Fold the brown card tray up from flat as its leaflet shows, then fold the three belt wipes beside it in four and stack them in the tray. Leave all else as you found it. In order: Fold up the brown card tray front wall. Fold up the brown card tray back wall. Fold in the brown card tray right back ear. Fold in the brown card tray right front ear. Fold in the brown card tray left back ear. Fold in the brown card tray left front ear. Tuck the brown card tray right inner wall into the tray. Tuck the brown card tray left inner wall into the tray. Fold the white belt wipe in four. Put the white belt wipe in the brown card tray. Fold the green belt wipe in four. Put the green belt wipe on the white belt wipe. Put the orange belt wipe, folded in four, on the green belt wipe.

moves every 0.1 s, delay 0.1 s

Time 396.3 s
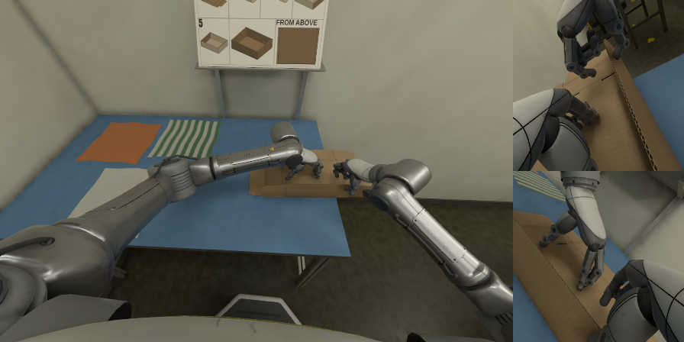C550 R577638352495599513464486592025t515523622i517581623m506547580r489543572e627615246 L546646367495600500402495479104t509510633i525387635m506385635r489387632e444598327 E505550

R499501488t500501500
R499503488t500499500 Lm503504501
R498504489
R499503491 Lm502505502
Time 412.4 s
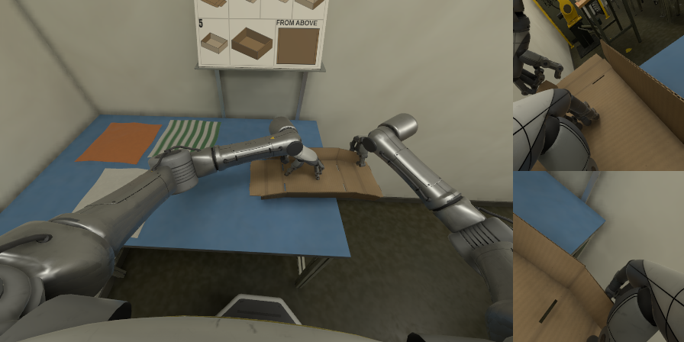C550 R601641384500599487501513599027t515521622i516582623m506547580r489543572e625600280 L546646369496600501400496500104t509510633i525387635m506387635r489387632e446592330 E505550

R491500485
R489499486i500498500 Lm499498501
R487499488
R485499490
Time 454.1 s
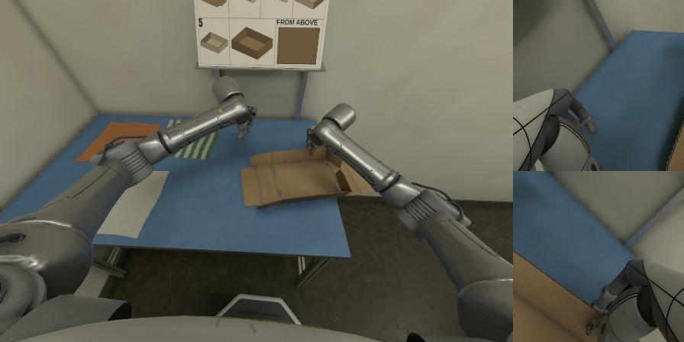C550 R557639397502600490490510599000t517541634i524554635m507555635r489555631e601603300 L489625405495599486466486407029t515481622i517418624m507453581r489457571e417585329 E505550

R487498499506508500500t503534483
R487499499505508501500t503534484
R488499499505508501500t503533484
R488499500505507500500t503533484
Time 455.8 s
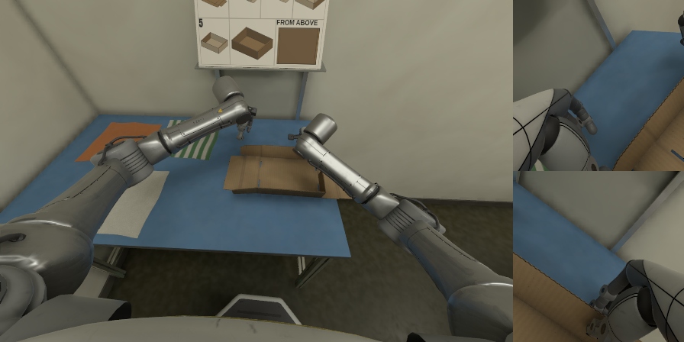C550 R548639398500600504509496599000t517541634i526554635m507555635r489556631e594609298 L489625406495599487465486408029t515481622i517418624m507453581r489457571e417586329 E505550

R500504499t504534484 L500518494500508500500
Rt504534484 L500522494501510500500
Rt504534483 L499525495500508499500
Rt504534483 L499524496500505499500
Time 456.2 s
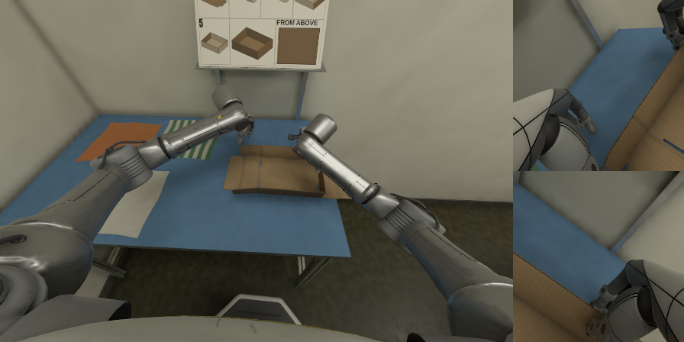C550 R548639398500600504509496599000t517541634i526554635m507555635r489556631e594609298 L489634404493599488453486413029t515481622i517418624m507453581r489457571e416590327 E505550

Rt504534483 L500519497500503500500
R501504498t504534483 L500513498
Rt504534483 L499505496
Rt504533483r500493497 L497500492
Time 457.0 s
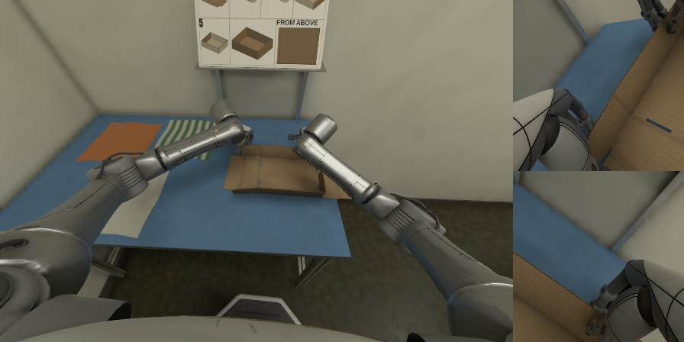C550 R549639398500600504509496599000t517541634i526554635m507555635r489556631e594609298 L487641397493599488450486414029t515481622i517418624m507453581r489457571e411594323 E505550

Rt505533484 L501498482
Rt505533484 L503498482i500501500
Rt505533484 L505499483
Rt505533484 L507499484e499501499
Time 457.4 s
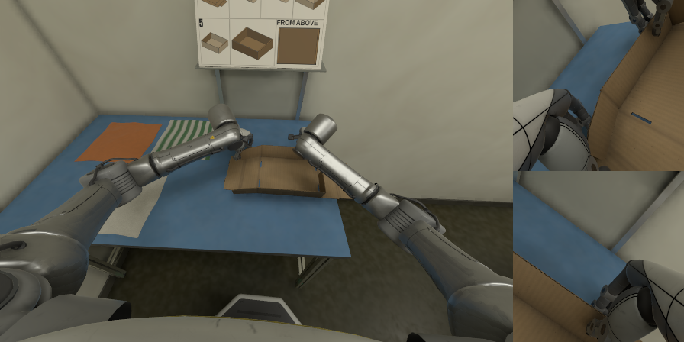C550 R548639398500600504509496600000t517541634i524554635m507555635r489555631e594609298 L487640390493599488450486414029t515480622i516417624m507453581r489457571e408596320 E505550

Rt505533484 L507499487
Rt505533484 L505499491
Rt505533484 L502499495i500502500
Rt505533484 L501499498
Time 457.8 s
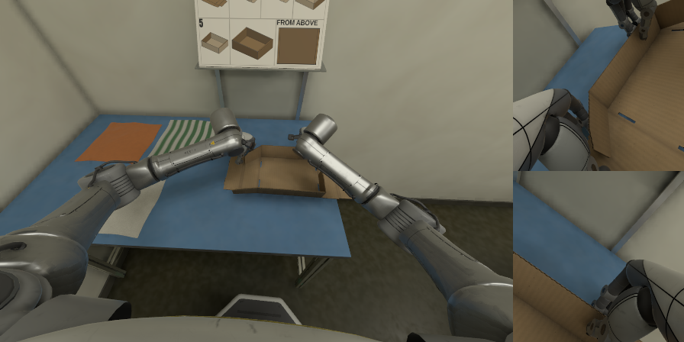C550 R548639398500600504509496600000t517541634i524554635m507555635r489555631e594609298 L489640386493599488450486414029t515480622i516418624m507453581r489457571e408597320 E505550

Rt505533484
Rt504533484 Li500501499
Rt504533484r500493496
Rt504533484
Rt504533484
Rt504533484r500494497 L501499500
Rt504533484
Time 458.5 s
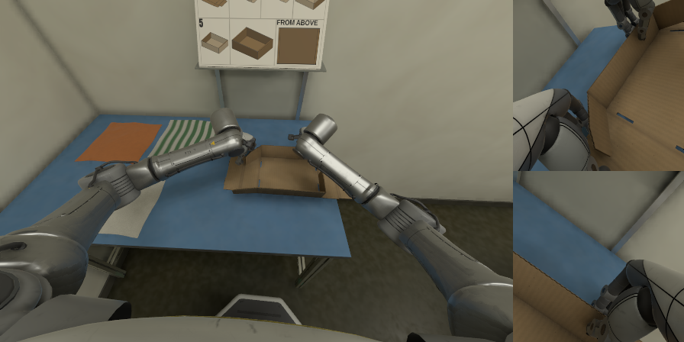C550 R548639398500600504509496600000t517541634i524554635m507555635r489556631e594609298 L490640386493599488450486414029t515480622i517419623m507453581r489457571e408597320 E505550

Rt504533484m498488494
Rt504533484
Rt504533484m498489494
Rt504533484 L502499497i500500501
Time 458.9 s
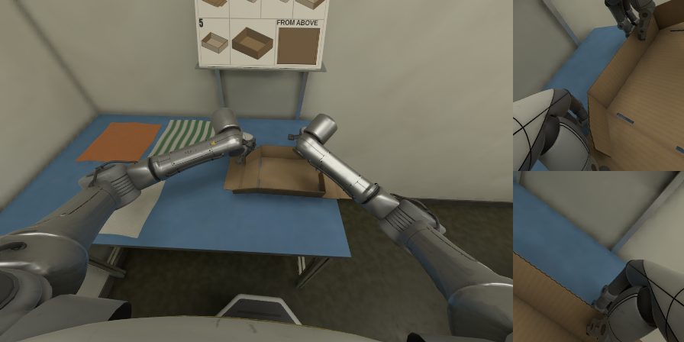C550 R548639398500600504509496600000t517541634i524554635m505555636r489556631e594609298 L490640386493599488450486414028t515480622i517419623m507453581r489457571e408597320 E505550

Rt504533484i496483492m500490495 L505499494
Rt504533484m502492496 L509499491
Rt504533484 L512500489
Rt504533484m501490495 L514500489
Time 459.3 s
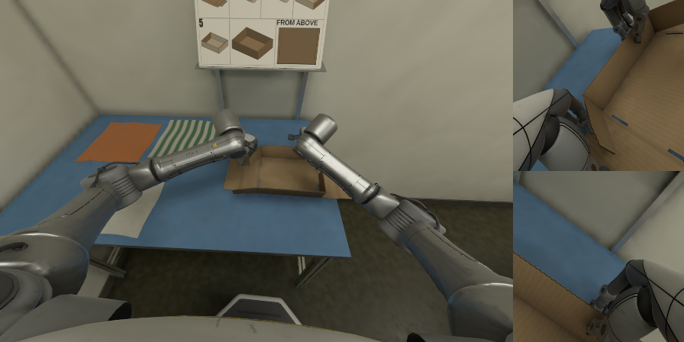C550 R549639398500600504509496599000t517541634i527554635m506555636r489556631e594609298 L493640383493599488450486414029t515481622i516418624m507453581r489457571e409598320 E505550

Rt504533484 L515499490
Rt504533484m499489494 L516498492
Rt504533484 L518498494i500500499
Rt504533484 L519499497
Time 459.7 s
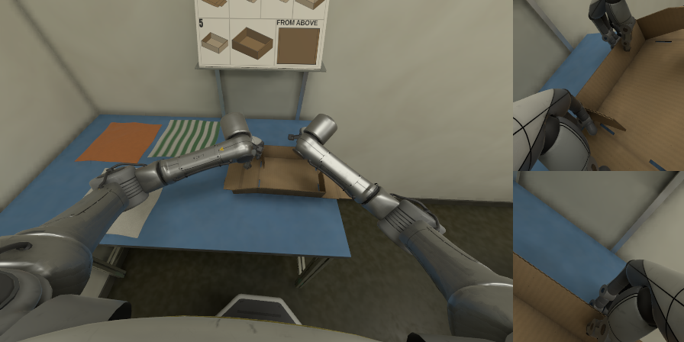C550 R549639398500600504510496599000t517541634i527554635m506555636r489556631e594609298 L500639379493599488450486414029t515481622i516419624m507453581r489457571e414599321 E505550

Rt504533484m500490495 L518499500
Rt504533484i493483491 L518499502i500499500
Rt504533484 L517500504
Rt504533484 L515500504
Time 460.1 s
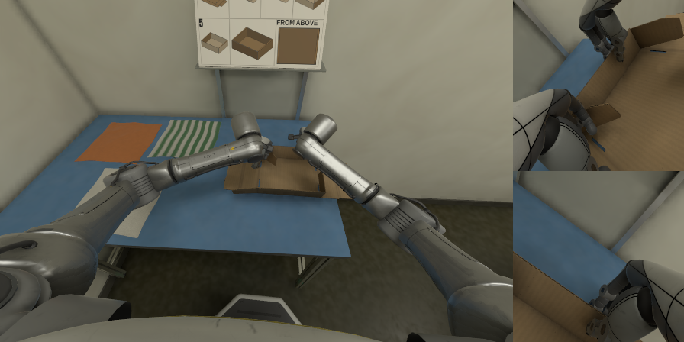C550 R548639398500600504510496599000t517541634i527554635m506555636r489556631e594609298 L507639380493599487450485414029t515481622i517419623m507453581r489457571e421599323 E505550

Rt504533484i493482491m499489494 L510499504
Rt504533484 L506499503
Rt504533484
Rt504533484m501490495
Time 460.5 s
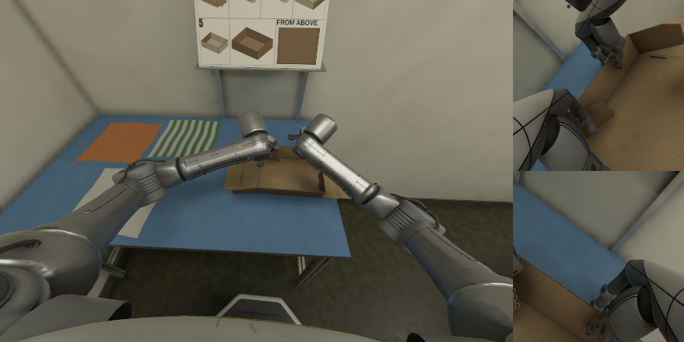C550 R548639398500600504509496599000t517541634i526554635m504555636r489556631e594609298 L510639382493599488450486414029t515481622i517419623m507453581r489457571e424599324 E505550

Rt504533484 Li500499501
Rt504533484
Rt504533484 L498499498
Rt504533485 L494499496
Rt504533484 L488499494
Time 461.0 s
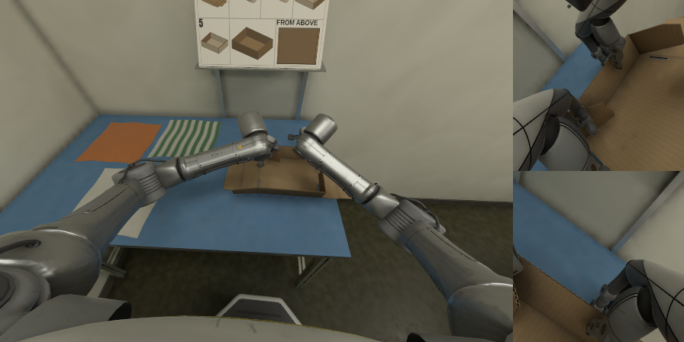C550 R548639398500600504509496600000t517541634i526554635m505555636r489556631e594609298 L510639381493599488450486414029t515481622i517418624m507453581r489457571e423599323 E505550

Rt504533484 L482500493
Rt503533484 L480500495
Rt503533484 L479500498
Rt503533484i494481490 L480500501i500500499
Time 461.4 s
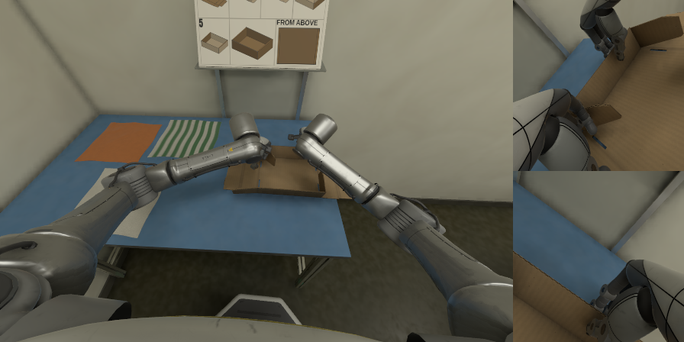C550 R548639398500600504509496600000t517541634i526554635m505555636r489556631e594609298 L502639379493599488450486414029t515481622i517418624m507453581r489457571e415600321 E505550

Rt503533484 L480500505e485495498
Rt503533484m501489494 L481500508e487494499
Rt503533484 L482500511e490494500
Rt503533484i495481491 L485500511
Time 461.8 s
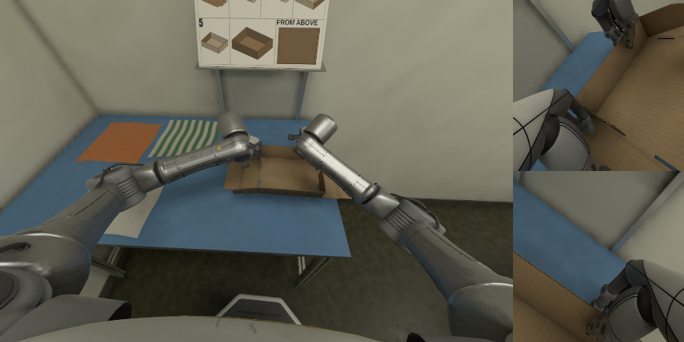C550 R548639398500600504509496599000t517541634i526554635m506555636r489556631e594609298 L494640382493599488450486414029t515480622i517418623m507453581r489457571e409598320 E505550

Rt503533484 L490500509
Rt503533485 L495499506
Rt503533484 L498499502
Rt503533484
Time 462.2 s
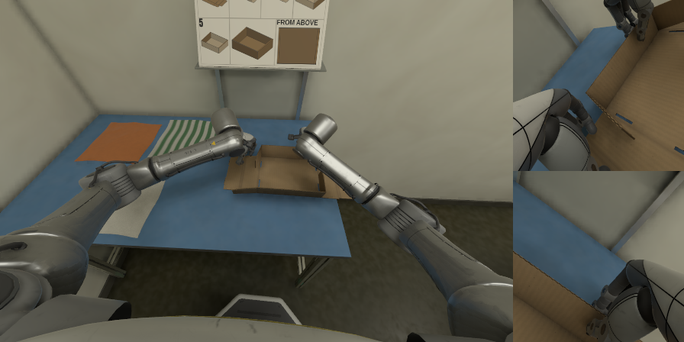C550 R548639398500600504509496600000t517541634i524554635m507555636r489556631e594609298 L490640386493599488450486414029t515480622i517418623m507453581r489457571e408597320 E505550

Rt503533484
Rt503533484
Rt503533484 L500495498
Rt503533484m498488493 L498488497
Rt503533484 L497481493
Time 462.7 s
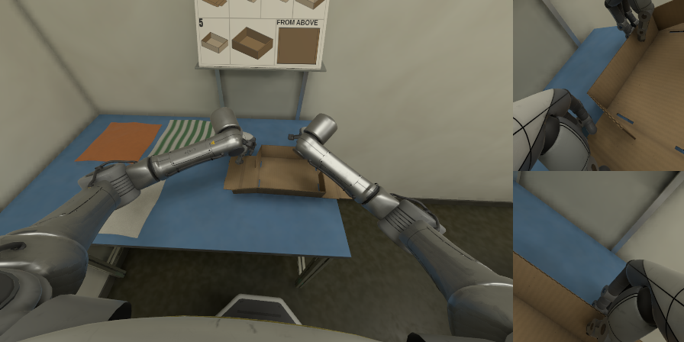C550 R548639398500600504509496600000t517541634i524554635m506555636r489556631e594609298 L489638385493599488450486414029t515480622i517418623m507453581r489457571e407596320 E505550

Rt503533484m499489494 L496476487501499500500
R501504498t503533484m502490495 L497479480501497500500
Rt502533484 L499490472501495499500
Rt502533484m501489494 L501499466502494499500
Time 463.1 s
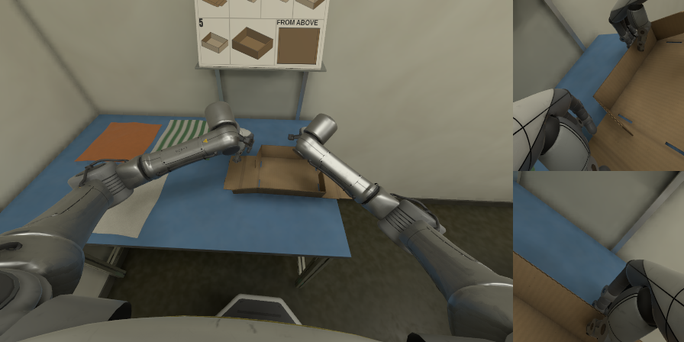C550 R548639398500600504509496600000t517541634i524554635m507555636r489556631e594609298 L488630377494599490454488412029t515480622i517418623m507453581r489457571e403596318 E505550

Rt502532485 L501502464502494499500
Rt502532485 L500502465501494500500
Rt502532485 L501503465501494500500
Rt502532485 L501503465502495500500
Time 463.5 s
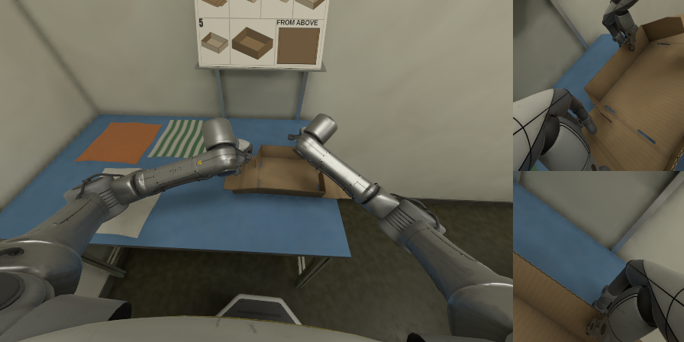C550 R548639398500600504509496600000t517541634i524554635m506555636r489556631e594609299 L488631362496600493462492408029t515480622i517418623m507453581r489457571e400602312 E505550

Rt502533485i497482491 L501502464502494499500e498512488
Rt502532485 L501503464502494499500
Rt502532485 L501503465502494500500
Rt501532484 L502503465501494500500
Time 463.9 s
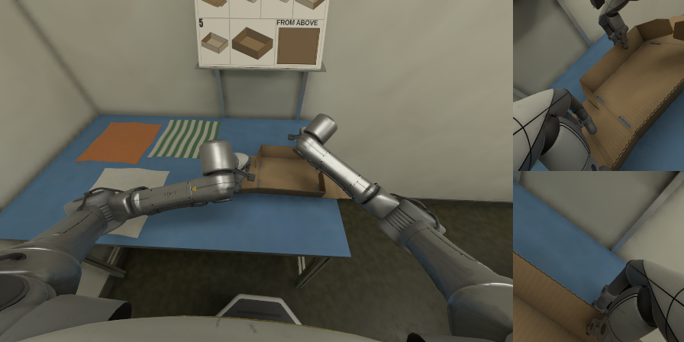C550 R548639398500600504509496600000t517541634i524554635m506555636r489556631e594609299 L488632348499600497470496405029t515480622i517418623m507453581r489457571e399609306 E505550

Rt501532484 L502502464501494500500
Rt501532484 L501504465502494500500
Rt501532484 L501507466502494499500
Rt501532485 L501514474501496500500
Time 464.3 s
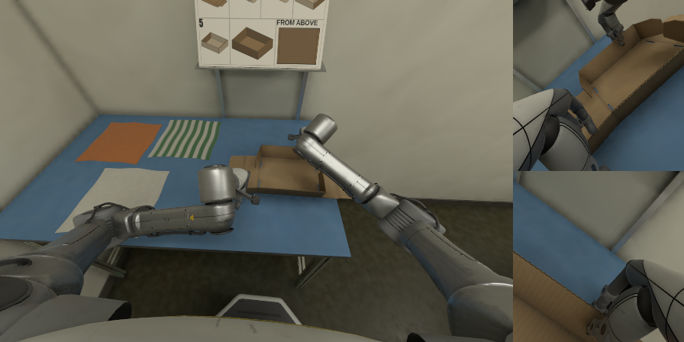C550 R548639398500600504509496600000t517541634i524554635m506555636r489556631e594609299 L488633333500600500479500402029t515480622i517418623m507453581r489457571e402617299 E505550

Rt501532485 L501525486e497509486
Rt501532485 L501528495e494505488
Rt501532484 L500522498e494504491
Rt501532484m499488493 L498512501e495501495
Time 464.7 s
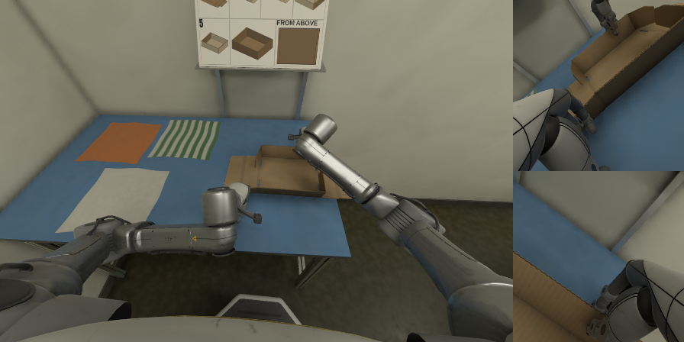C550 R548639398500600504509496600000t517541634i524554635m506555636r489556631e594609299 L489644330500600500480500402029t515480622i517418623m507453581r489457571e400620294 E505550

Rt501532484 L496504503e494498498
Rt501532485m500489494 L493499507e492495500
Rt501532485m502490495 L491497510e490493502
Rt500532485 L491496512e491492504
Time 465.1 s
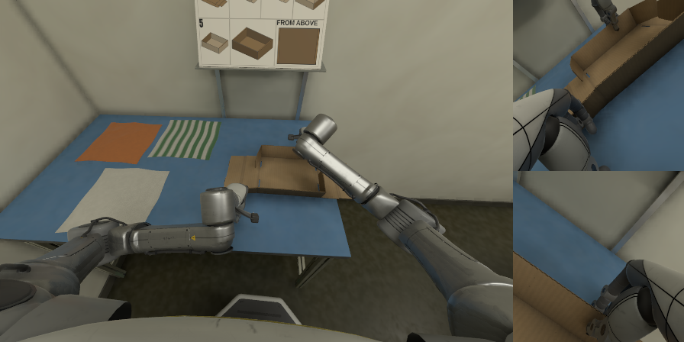C550 R548639398500600504509496600000t517541634i524554635m504555636r489556631e594609299 L486644333500600500480500402029t515480622i517418623m507453581r489457571e397618293 E505550

Rt500532485m501489494 L494496514e494492505
Rt500532485 L496496516e496492507
Rt500532485 L498496516i500500501e498493508
Rt500532485 L500496516e500494508
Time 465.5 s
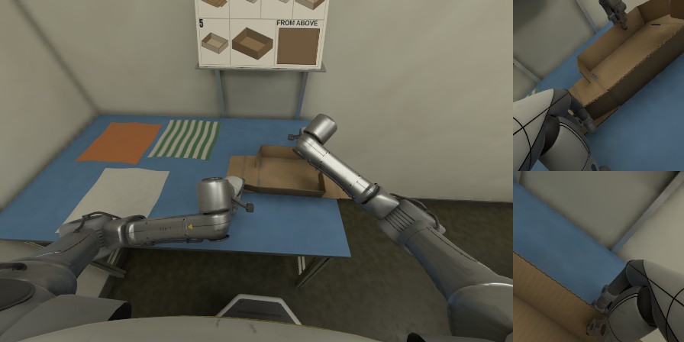C550 R548639398500600504509496600000t517541634i524554635m505555636r489556631e594609299 L484643339500600500480500402029t515480622i517418623m507453581r489457571e395615296 E505550

Rt500532485 L502497516i500500501e503495509
Rt500532485 L504498516e505496509
Rt500532485 L506498515e506497509
Rt499532485 L507498514e508497510
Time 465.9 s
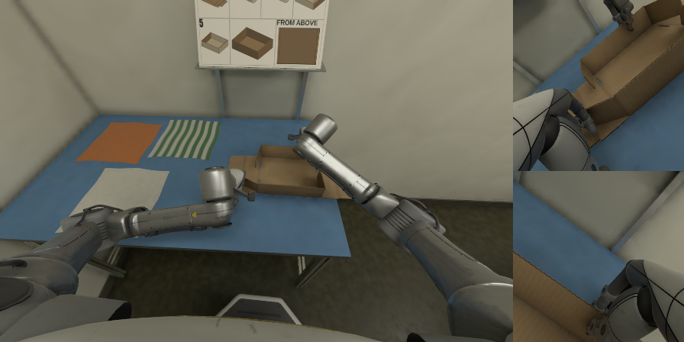C550 R548639398500600504509496600000t517541634i524554635m505555636r489556631e594609299 L485642346500600499480499402028t515481622i517419624m507453581r489457571e397613300 E505550

Rt499532485 L509498514i499499500e509498510
Rt499532485 L511498513i499499499e511498510
Rt499532485 L513498510e513499510
Rt499532485 L515498507e514500509
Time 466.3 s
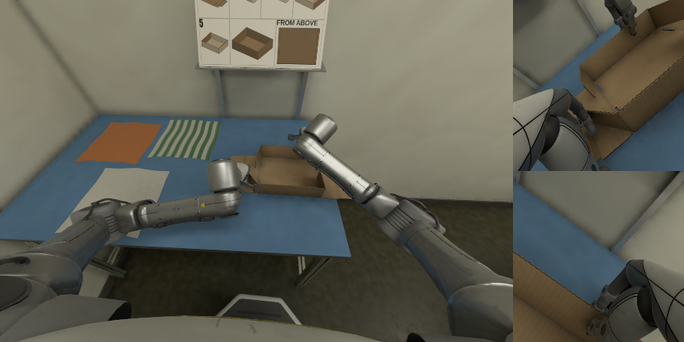C550 R548639398500600504509496599000t517541634i524554635m505555636r489556631e594609299 L490642352500600500480499402029t515481622i516419623m507453581r489457571e402612304 E505550

Rt499532485 L516499505e515501508
Rt499532485 L516499503e515502508
Rt499532485 L517498500e516502507
Rt499532485 L515498499e514502506
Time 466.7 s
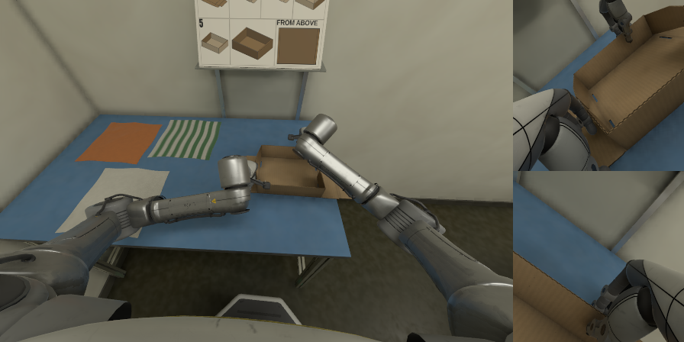C550 R548639398500600504509496600000t517541634i524554635m505555636r489556631e594609299 L497641353500600500480499402029t515481622i516418623m507453581r489457571e409613307 E505550

Rt498532485 L512499499e511501504
Rt498532485 L507499499e507501503
Rt498532485 L503499500e503500501
Rt498532485 Le500500501
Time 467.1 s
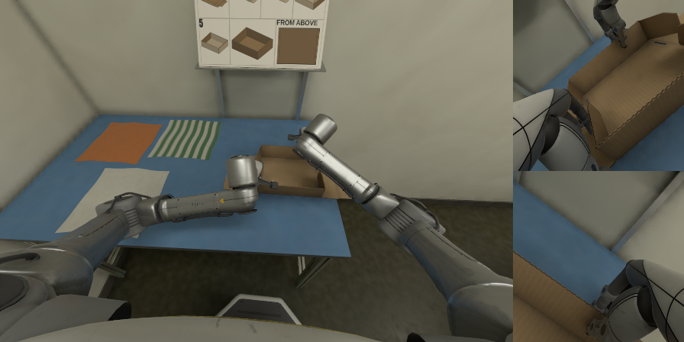C550 R548639398500600504509496600000t517541634i524554635m505555636r489556631e594609299 L500641353500600500480500402029t515481622i516418623m507453581r489457571e412614308 E505550

Rt498532485m500488493
Rt498532485
Rt498532485 L502500499t500498500i500503500
Rt498532485m503489494 L505500498t501494500i501507501
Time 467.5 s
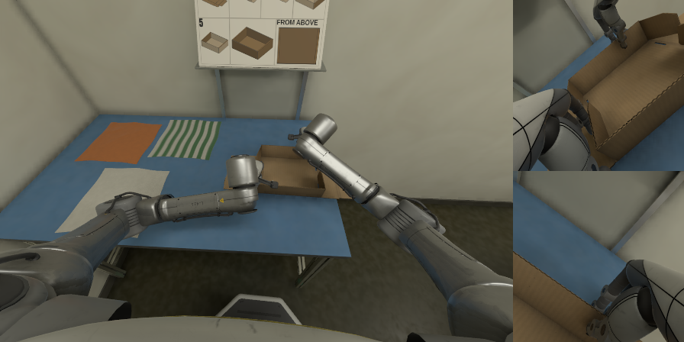C550 R548639398500600504509496600000t517541634i524554635m502554635r488555631e594609299 L500641353500600500480500402028t515480622i516419623m507453581r489457571e412613308 E505550

Rt497532485 L507500497t501491500i501510501
Rt497532485 L508500497t501490500i501511500
Rt497532485 L509500498t502490500i501506500
Rt497532485 L509500498t500502499i501506499
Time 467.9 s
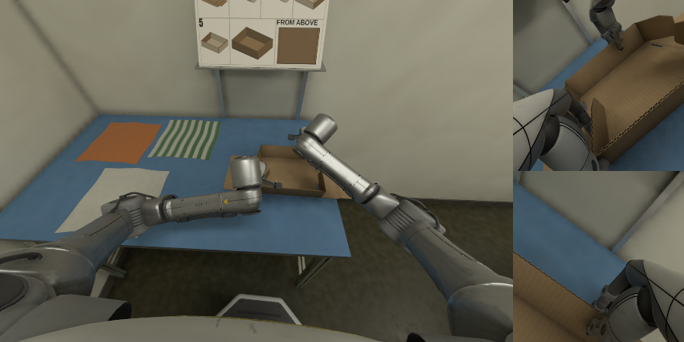C550 R548639398500600504509496600000t517541634i524554635m505554636r489555631e594609299 L503641353500600500480500402014t516471623i518429624m507453581r489457571e415614309 E505550

Rt497532485 L509500499t500498499i501503499m500500499
Rt497532485 L509500499t500496498i501505497m500500497r500499498
Rt497532485 L509500498t500493499i500503498m500500496r500500497
Rt497532485 L508500498t500493499i500503499r500500497
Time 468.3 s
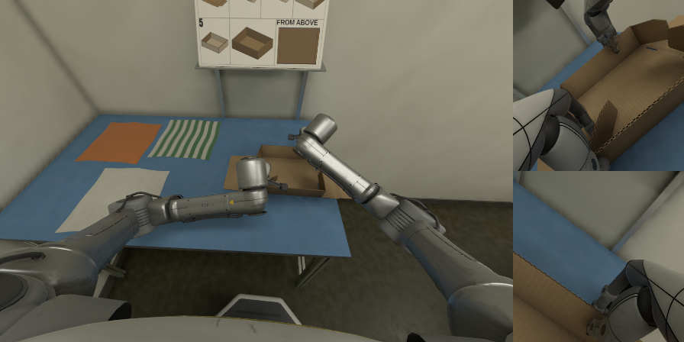C550 R548639398500600504509496600000t517541634i524554635m505554636r489556631e594609299 L507642352500600500480500402011t516470622i518433622m507453578r489456570e419615309 E505550

Rt496532485 L508500498t500494499i500503500m500500497r500500497
Rt496532485 L509500498i500503499m500500497r500500497
Rt496532485 L507499500t500495499i501504499m500500497r500500497
Rt496532485 L503499503t500498499i500501500m500500497r500499497
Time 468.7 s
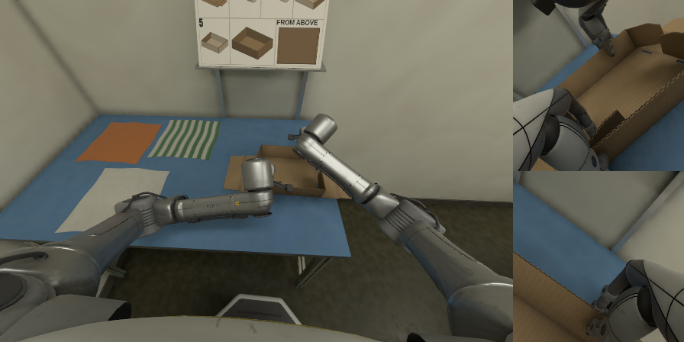C550 R548639398500600504509496600000t517541634i524554635m505554636r489556631e594609299 L510642352500600500480500402006t517466622i519436622m507453574r489457566e422615310 E505550

Rt496532485 L501499503t500497499i500501500m500500497r500499497
Rt496532485 Lt500496499i500501500m500500497r500499497
Rt496532485 Li500501500m500499498r500499498
Rt496532485m500488493 Lt500496499i500502500m500499498
